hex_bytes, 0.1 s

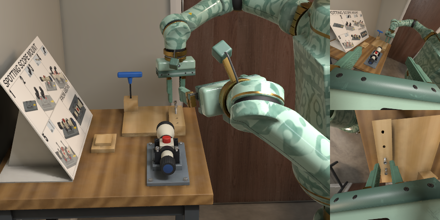R 25 583 1558, 1 100 0, -98 1 -17, 24. L 87 339 959, -22 18 96, 96 -10 24, 110. Base. Camera 666, -1 37 93, 100 1 0

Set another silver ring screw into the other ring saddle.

80080383D800800800C72800800800800800800000800800800
